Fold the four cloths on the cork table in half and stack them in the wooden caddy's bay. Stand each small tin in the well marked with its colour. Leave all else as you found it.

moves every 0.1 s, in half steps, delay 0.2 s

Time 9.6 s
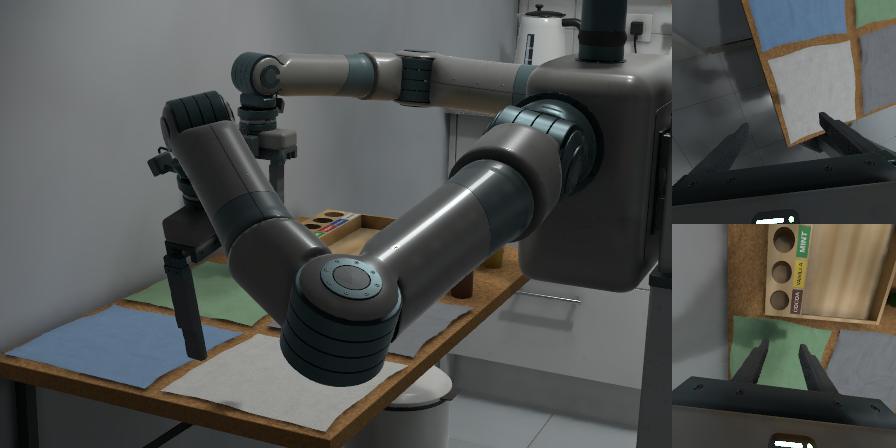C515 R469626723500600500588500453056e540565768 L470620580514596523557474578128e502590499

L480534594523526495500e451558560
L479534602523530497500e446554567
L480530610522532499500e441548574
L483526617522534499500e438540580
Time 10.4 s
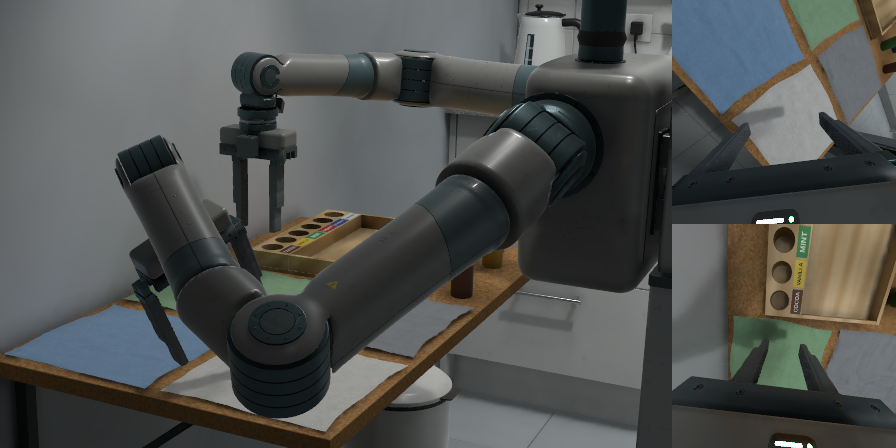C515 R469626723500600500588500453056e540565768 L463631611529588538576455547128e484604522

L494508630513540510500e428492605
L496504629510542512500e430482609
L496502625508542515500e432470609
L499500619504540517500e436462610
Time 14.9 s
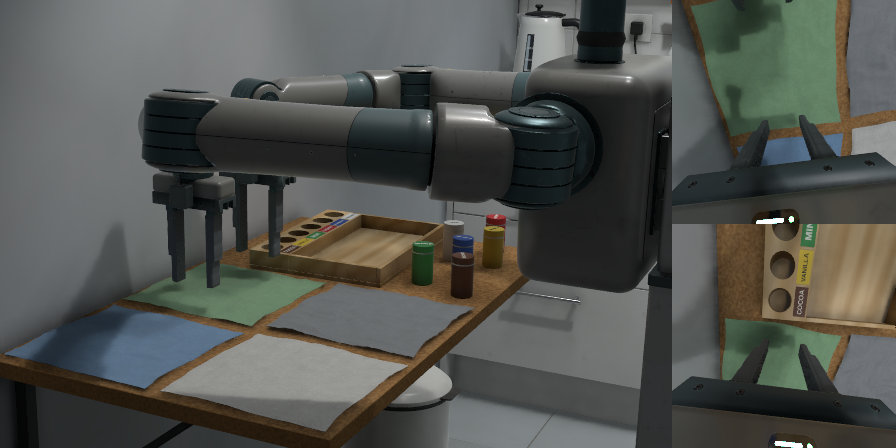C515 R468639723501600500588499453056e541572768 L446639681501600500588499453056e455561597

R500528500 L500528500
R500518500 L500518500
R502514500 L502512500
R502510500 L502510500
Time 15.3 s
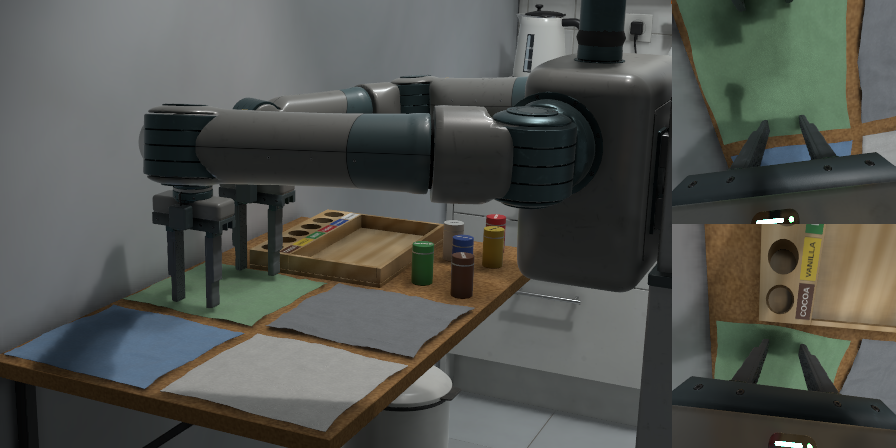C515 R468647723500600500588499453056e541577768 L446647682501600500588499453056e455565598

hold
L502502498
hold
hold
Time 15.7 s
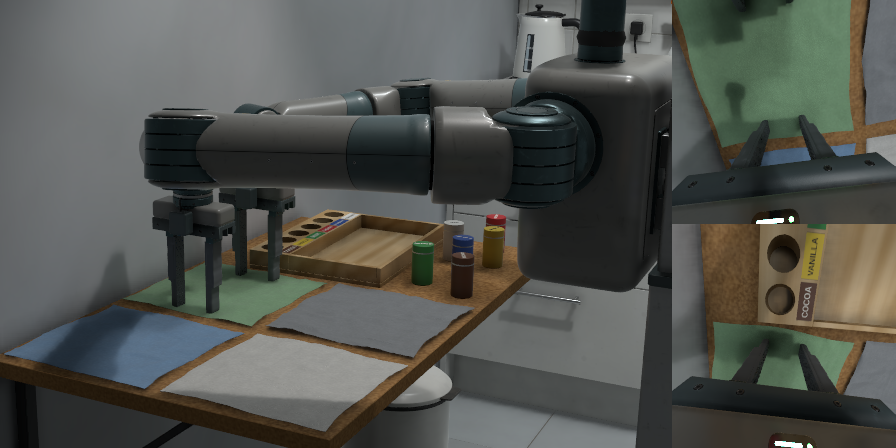C515 R468649723500600500588500453056e541578768 L446649682500600500588500453056e455566598

R502500498 L502504498
R502502498 L502506498
hold
hold
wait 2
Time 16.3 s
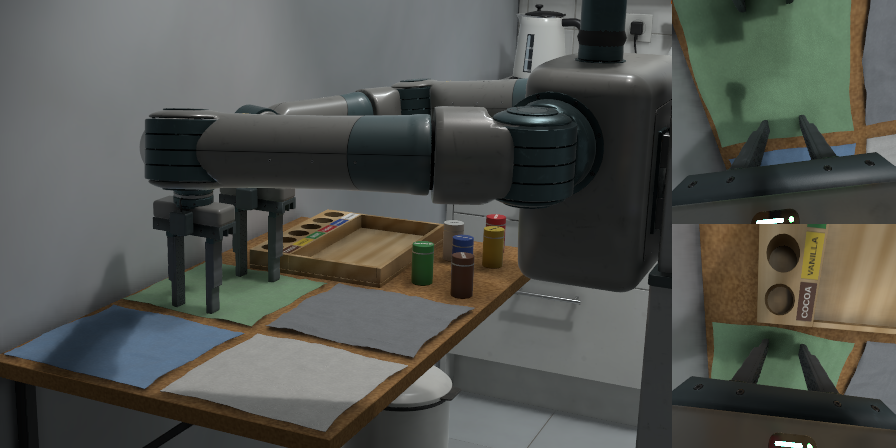C515 R468649723500600500588500453056e541578768 L446649682500600500588500453056e455566598

R500502498500500500497 L502506498500500500497
hold
R500504498500500500497 L502506498500500500497
hold
R502504500500500500497 L502506498500500500497
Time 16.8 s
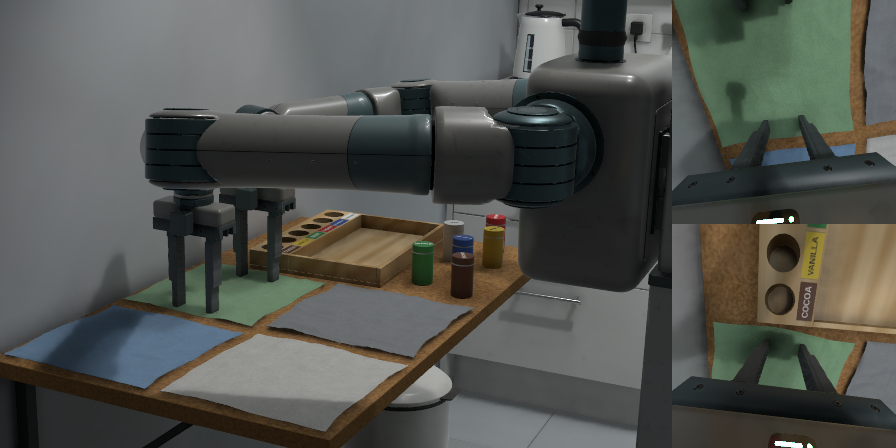C515 R468649723500600500588500453051e541578767 L446649682500600500588500453052e455566598

hold
R502504500500500500497 L502506498500500500497
hold
R502504500500500500497 L500506500500500500497
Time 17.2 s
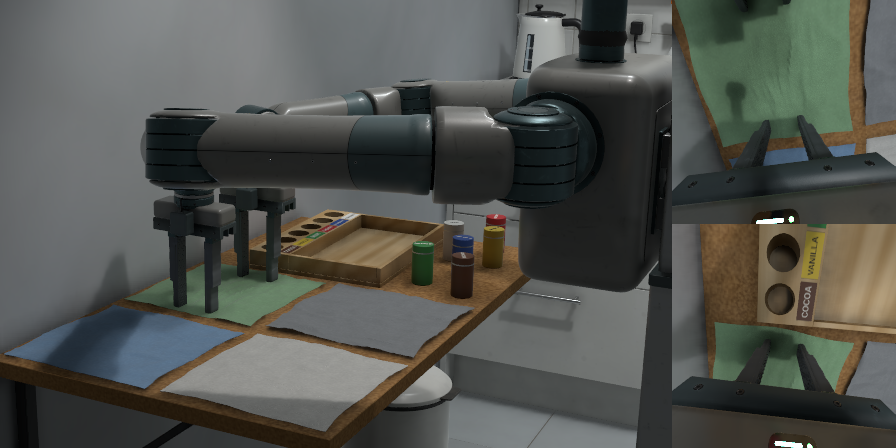C515 R468649723500600500588500453047e541578767 L446649682500600500588500453049e455566598

hold
R500504500500500500497 L500506498500500500497
L502506498
R500504500500500500497 L502506498500500500497
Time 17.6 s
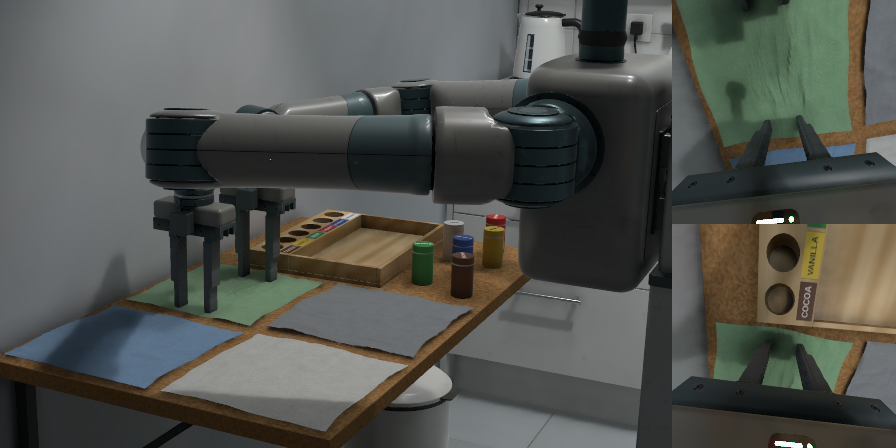C515 R468649723500600500588500453043e541578767 L446649682500600500588500453045e455566598

hold
R502504498500500500497 L502506498500500500497
hold
R502504498500500500497 L502506498500500500497
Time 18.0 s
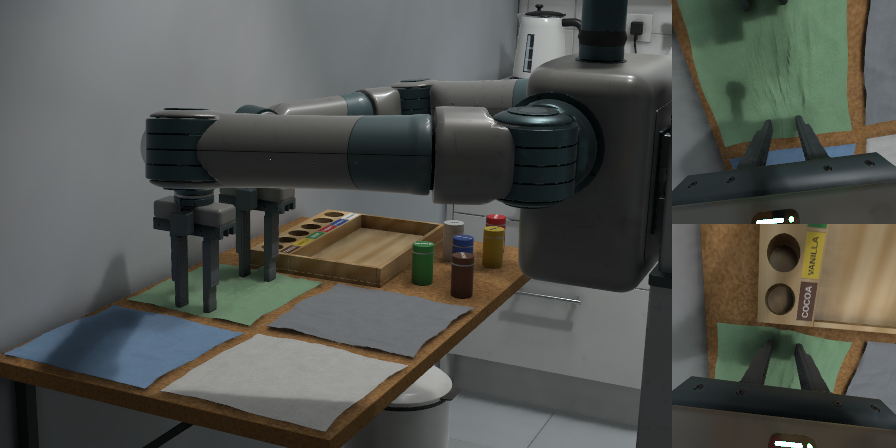C515 R468649723500600500588500453039e541578767 L446649682500600500588500453042e455566598

hold
R502504500500500500497 L500506498500500500497
hold
R502504500500500500497 L500506500500500500497
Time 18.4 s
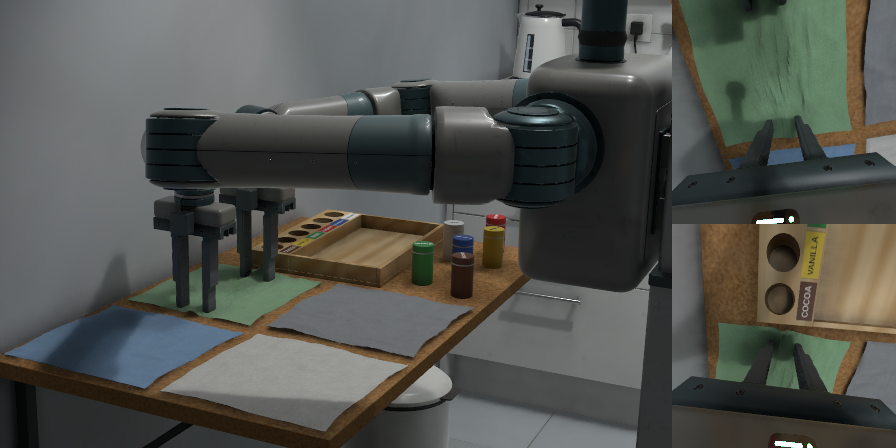C515 R468649723500600500588500453035e541578767 L446649682500600500588500453038e455566598

hold
R500504500500500500497 L502506498500500500497
R500504500500500500492 L502506498500500500492
hold
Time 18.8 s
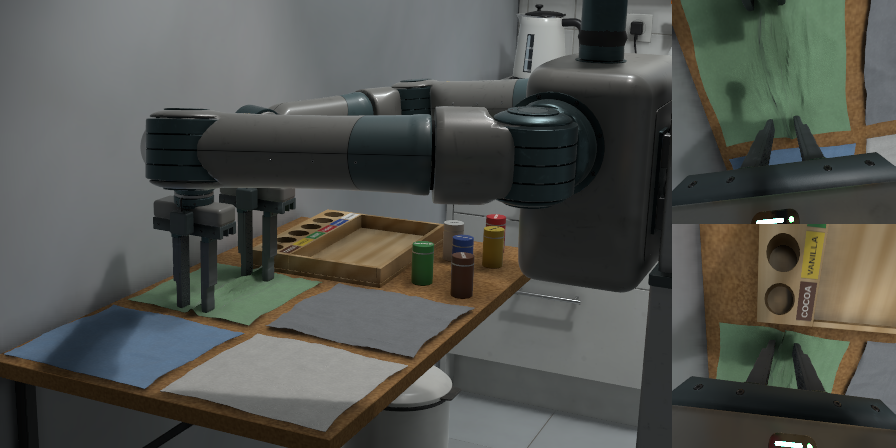C515 R468649723500600500588500453031e541578767 L446649682500600500588500453035e455566598

R502504500500500500492 L502506498500500500492
hold
R502504500500500500492 L502506498500500500492
hold
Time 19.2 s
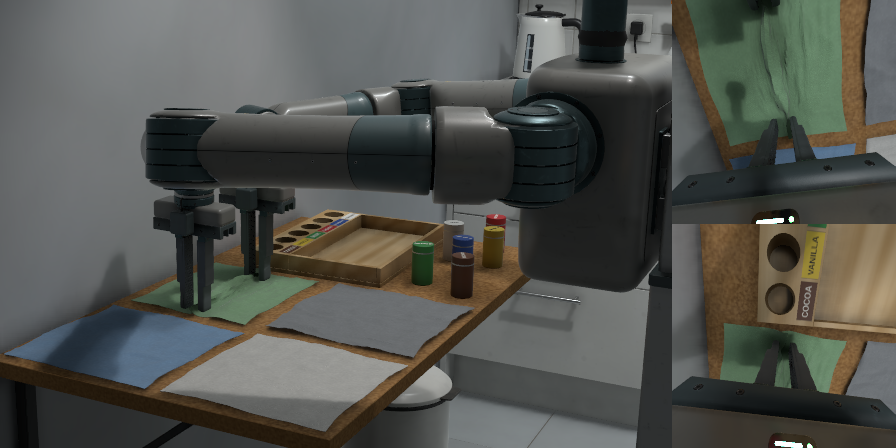C515 R468649723500600500588500453019e541578767 L446649682500600500588500453023e455566598

R502504500500500500495 L500506498500500500493
hold
R502504500500500500497 L500506498500500500496
hold
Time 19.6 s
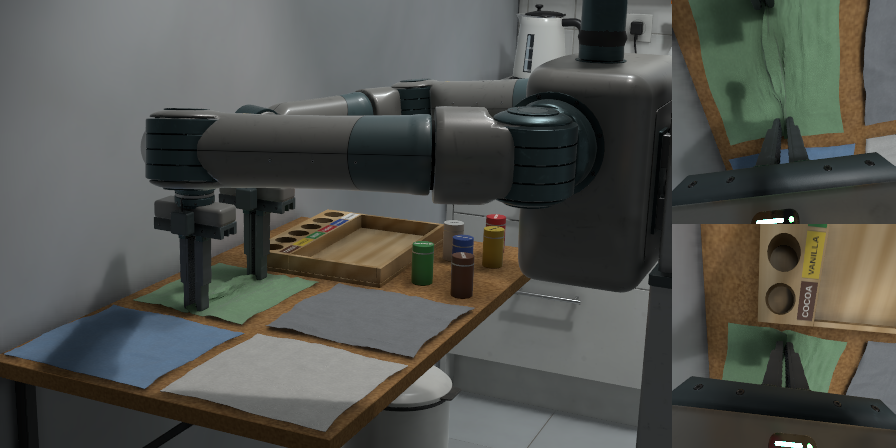C515 R468649723500600500588500453006e541578767 L446649682500600500588500453011e455566598

L500506498500500500497
hold
R504504501500500500497
hold
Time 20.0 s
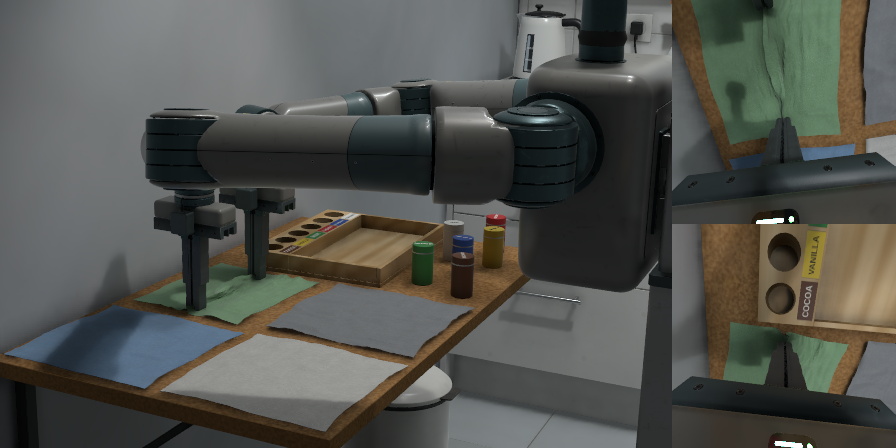C515 R468649723500600500588501453002e541578767 L446649682500600500588500453002e455566598

L500506498500500500497
R504502501
R504496501 L500498498
R504486501 L500488498
R502470500 L500472498
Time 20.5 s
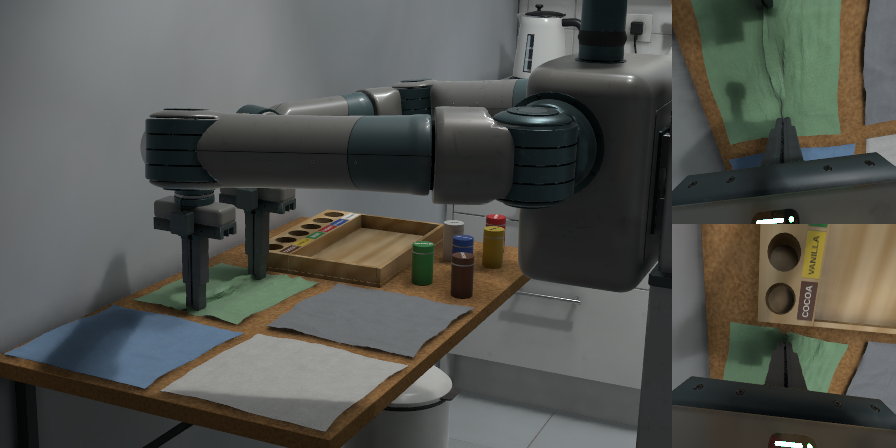C515 R468649723499600500589501454002e541578768 L446649682500600500588500453002e455566598

R502454500 L500456498
R502440498e494464499 L502440498
R502434498 L502434498
R502430500 L502430500e502460500
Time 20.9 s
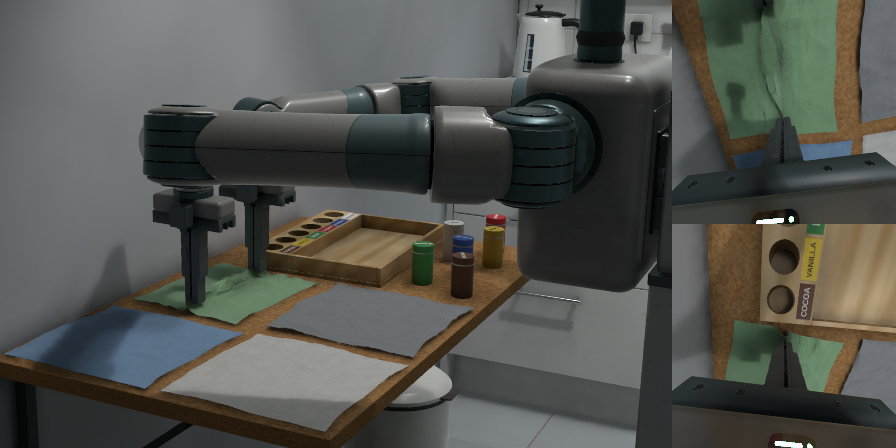C515 R468645723500600500588500453002e541577768 L446645682500600500588500453002e455565598

R502428500 L502428500
R502428500500500498500 L502428500
R502428498 L502428498
R502426498 L502428498
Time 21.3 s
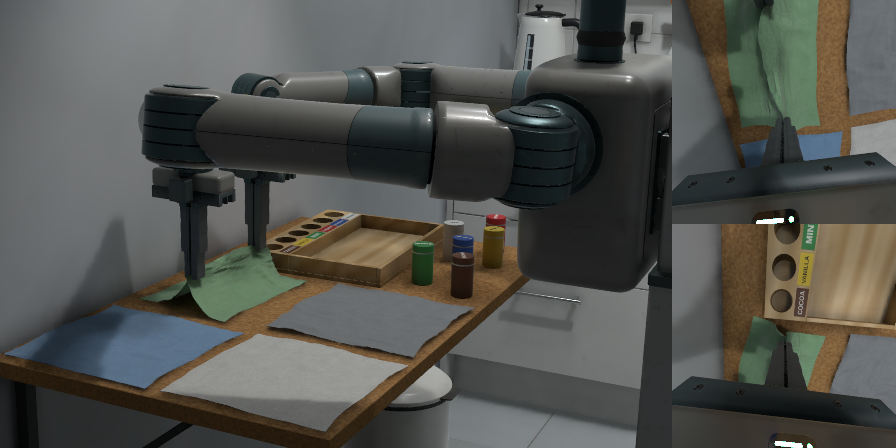C515 R468633723500600500588500453002e541569768 L446633682500600500588500453002e455557597

R502426498 L502428498
R502428500 L502428500
R502428500 L502428500e505464505
R502432500 L502432498e507460509
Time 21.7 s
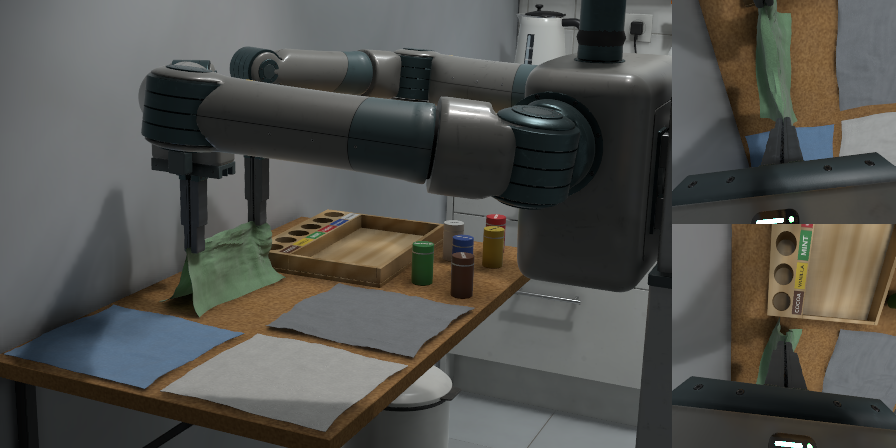C515 R468623723500600500588500453002e540564768 L446623682500600500588500453002e456553597

R502436500 L500436498e507462509
R502448498 L502448498e505474507
R502456498 L502458500
R502472498 L502474500
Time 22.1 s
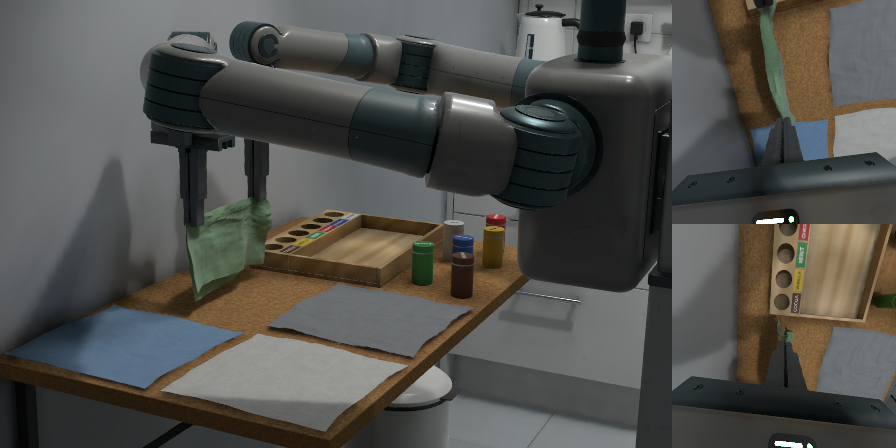C515 R468611723500600500588500453002e540557767 L446611681500600500588500453002e457545597

hold
L502492498
hold
hold
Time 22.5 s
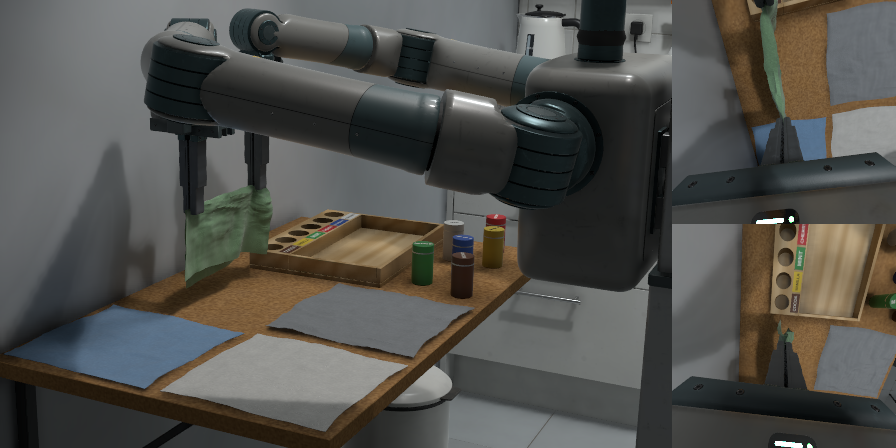C515 R468608723500600500588500453002e539555767 L446608682500600500588500453002e457544597

hold
hold
hold
hold
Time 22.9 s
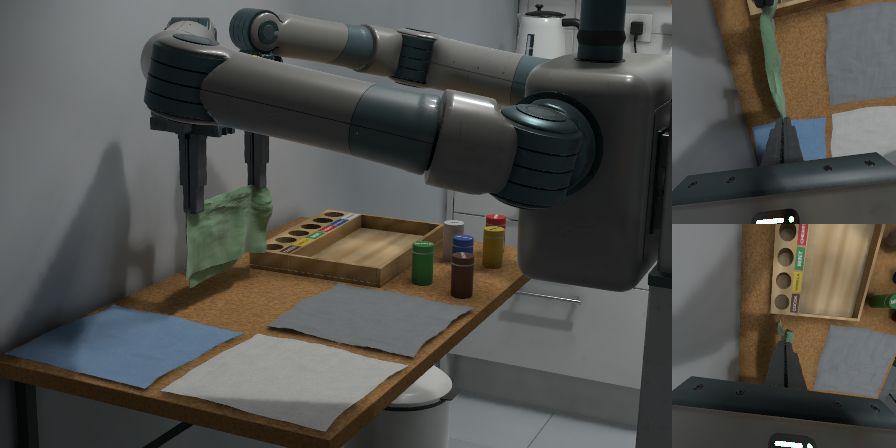C515 R468608723500600500588500453002e539555767 L446608682500600500588500453002e457544597

hold
hold
hold
hold
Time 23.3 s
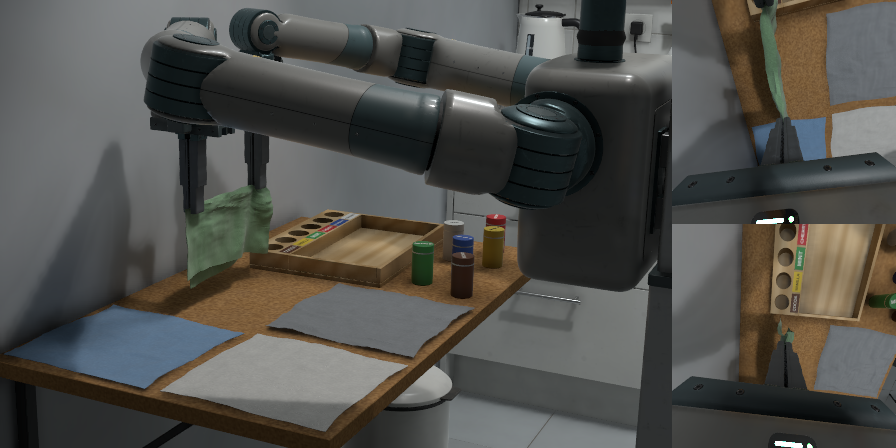C515 R468608723500600500588500453002e539555767 L446608682500600500588500453002e457544597

hold
hold
R511498524500500502500 L511498524
R519498549 L522498548500498500500
R530498575 L534498574502498502500
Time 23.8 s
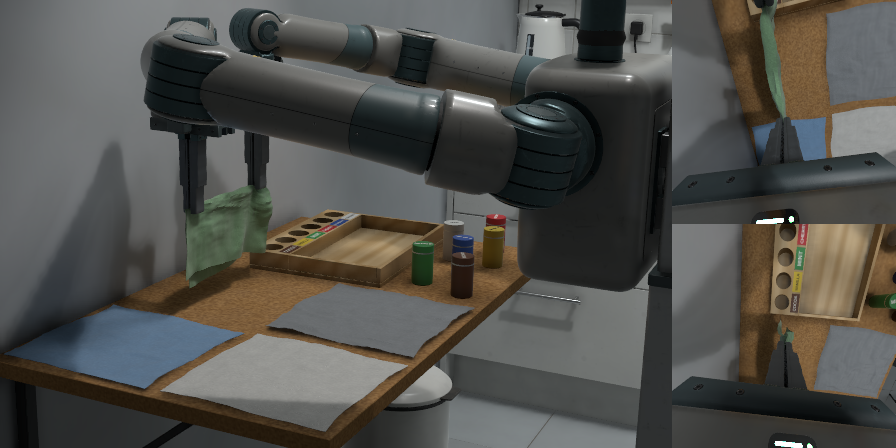C515 R468608723500600500588500453002e540555767 L446608682500600500588500453002e457544597

R538500590502498502500e555504550 L542498589501498504500
R544500599502498502500e567502556 L547500598501498504500
R548498604503498505500e571502557 L550500602501498504500
R551498610503498505500e579504558 L553500607503498505500
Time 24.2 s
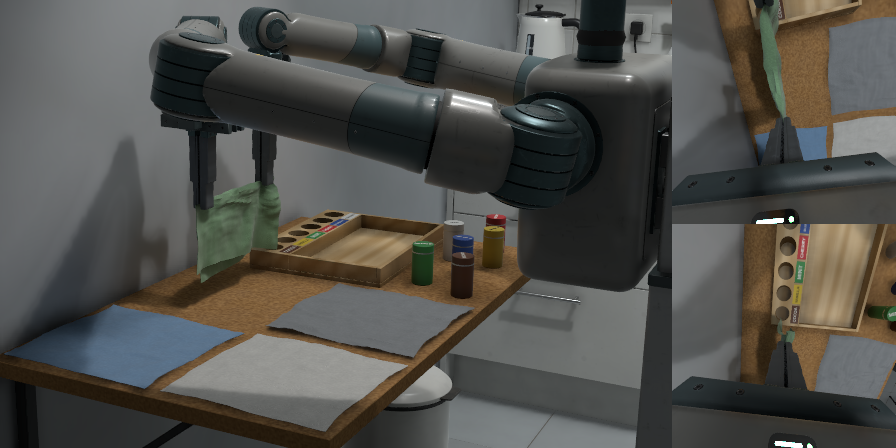C515 R471608733499600500589501454002e546556773 L450608691499600500589501454002e458544606

R552498615503496505500 L557498611503498507500e538496604
R556498617503496505500 L559498613505496507500e543496609
R556498615503496505500 L559498613e549498610
R557500613503498507500 L559500611505496507500e553500611
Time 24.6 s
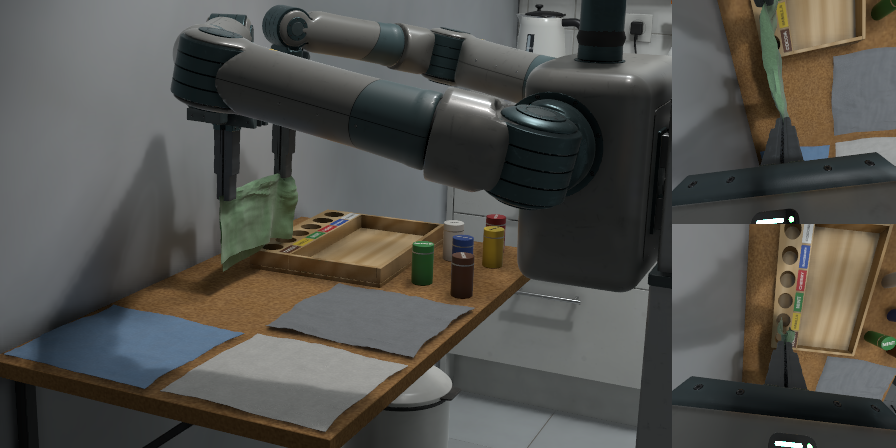C515 R480608752497600502589504455002e562556784 L459608710497600501589503455002e465543626

R555500611503498507500 L559500607505498507500
R553500607505498507500 L558500603505498509500
R552500602505498507500 L557500599505498509500
R549500594505498507500 L551500592505498509500
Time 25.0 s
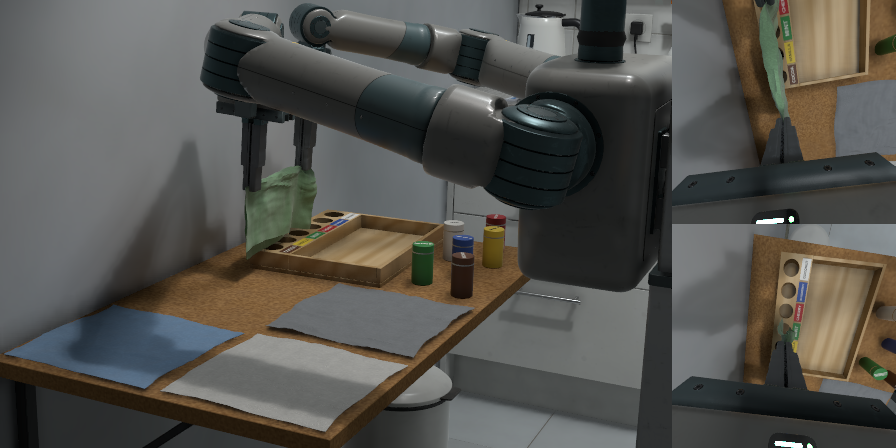C515 R489609770493600503590507457002e576558791 L468609728493600503590507457002e473543642

R544500587505498507500 L547500583505498509500
R538500576505498507500 L542500573505498507500
R533500565505498507500 L536502562505498507500e553504564
R527500550505500509500 L527502548505500509500
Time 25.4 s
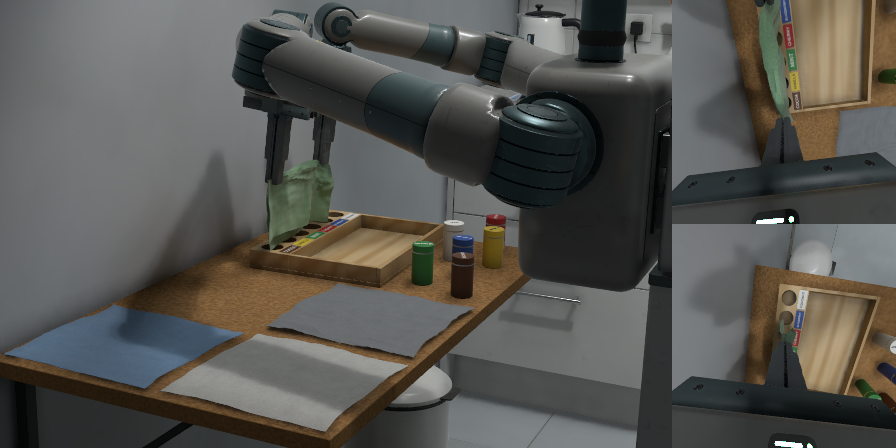C515 R496609785489599505590512458002e587559795 L476609742489599505590512458002e483544655

R521502535505500509500 L521502535505500509500
R517508521505500509500 L517508521505500509500
R515514508505500509500 L515516506505500509500
R517526496505500509500 L519528497505500509500
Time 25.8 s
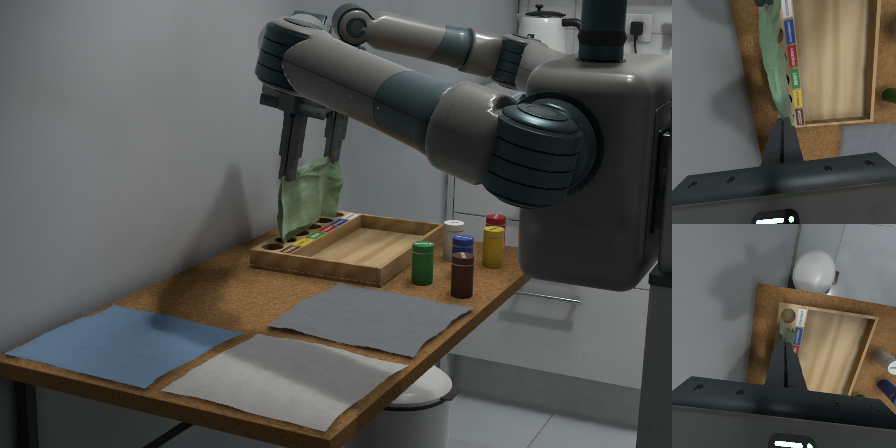C515 R501610794485599507590517459002e594561797 L481610750485599507590517459002e488544660

R521536491505500509500 L522536489505500509500
R526542486505500509500 L527542484505500509500
R531542482505500511500 L529542480505500511500
R535540479505500511500e555514508 L535540479505500511500
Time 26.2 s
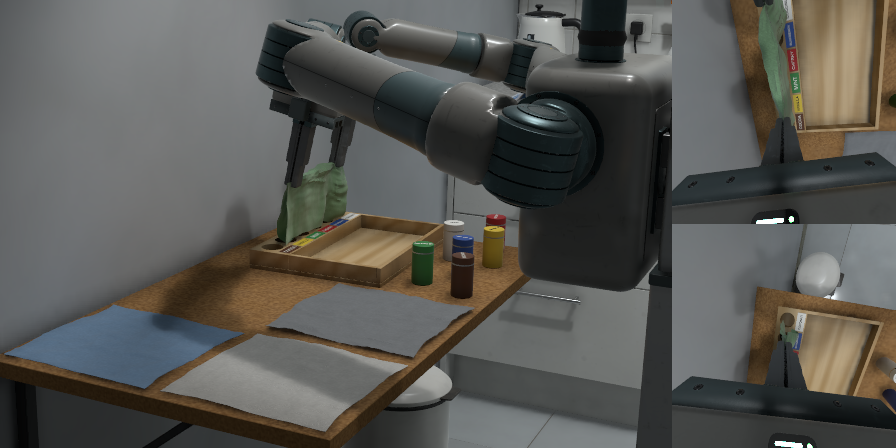C515 R503614794480598510589522459002e601564798 L483614751480598509589522459002e486545659

R542536478505500511500 L542536478505500511500
R548532477505500511500 L548532477505500511500
R552530475504500513500 L552530473505500511500e502498502
R554530473504500513500 L554530473505500511500e504496503
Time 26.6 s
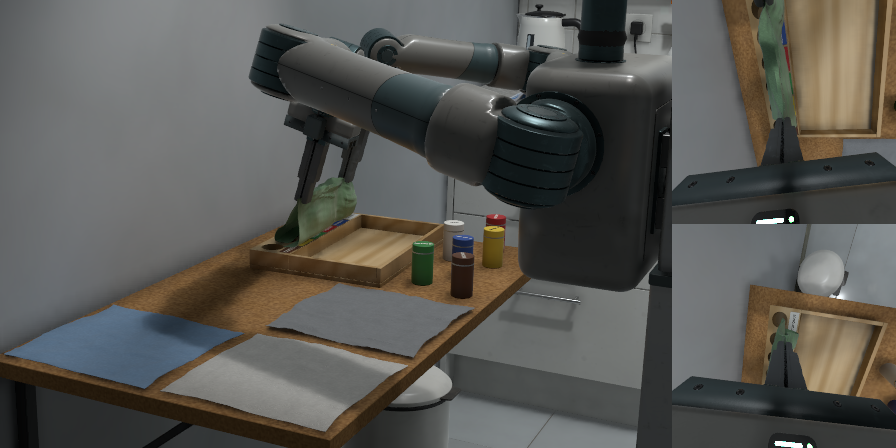C515 R509621791475596512587528460002e610566799 L489621748474596512587528460002e485546657

R554528473505498511500 L554528473505500511500e505498505
R552528473505498511500 L552528473505500511500e509500509
R550526475505500511500 L550526475505500509500e510500512
R546526476505500511500 L546528476505500509500
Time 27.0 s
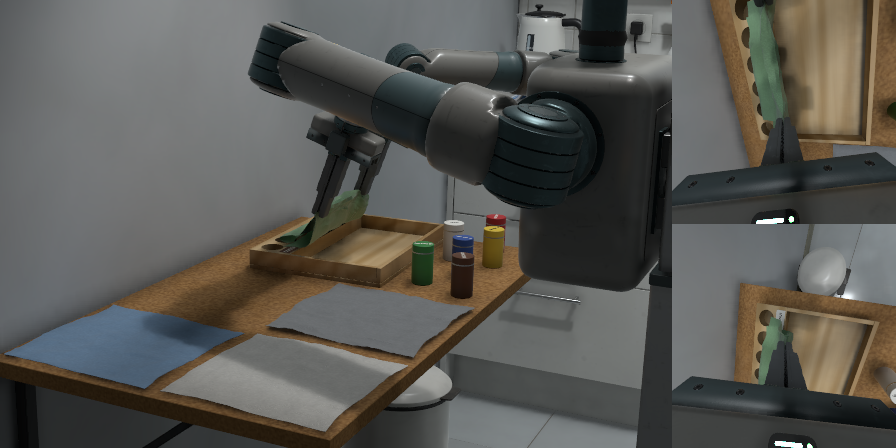C515 R517626787468594515585535461002e621568799 L497626744468594515585535461002e485545658

R546526478503500508500 L546526478503500508500
R544526478503500508500 L544528478503500508500
R544528478503500508500 L544528478503500510500
R546530478505500511500 L544530478505500511500
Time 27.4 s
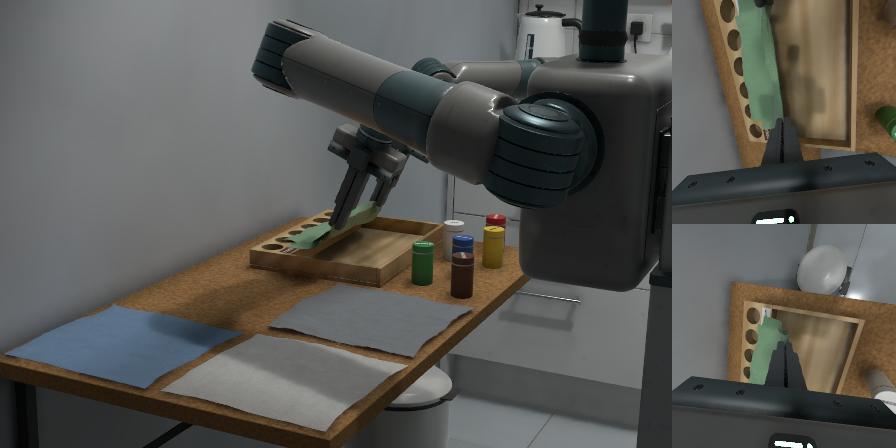C515 R524630784463591517583540462002e631569798 L504630741464592517583540462002e487545660

R546534478506500513500 L546532476506500513500
R544534478506500513500 L546536478507500511500
R541534480505500511500 L541536480505500511500
R535534483 L535534483
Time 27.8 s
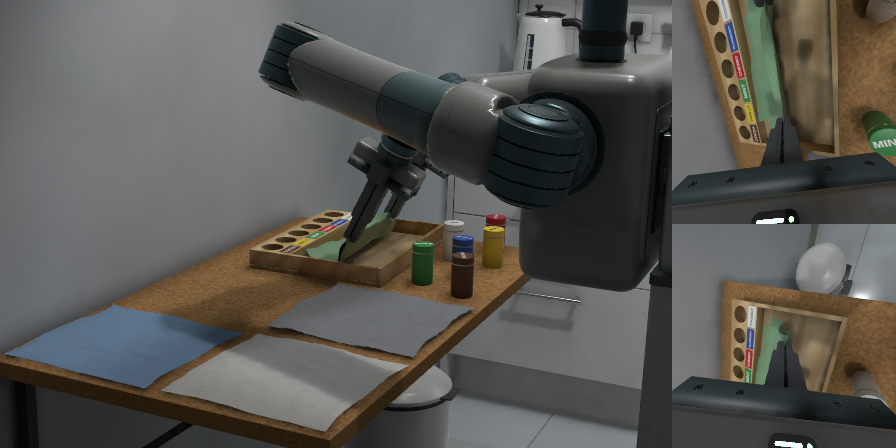C515 R530635781459589519581545463002e638570797 L510635738459589519581545463002e489546662

R528532486 L529534484
R522530489 L522530487
R516524490 L516526490
L509516493
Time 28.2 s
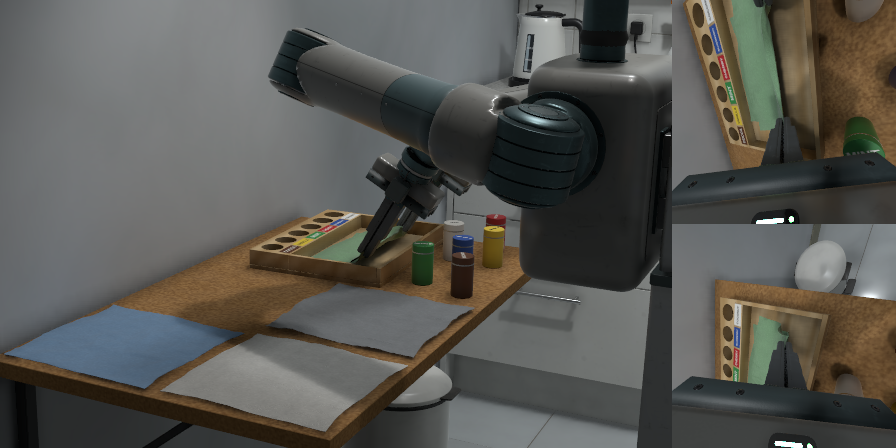C515 R536641779455587521579550463002e645571795 L516641735455587520579550464002e492550666

R505506495
hold
hold
hold
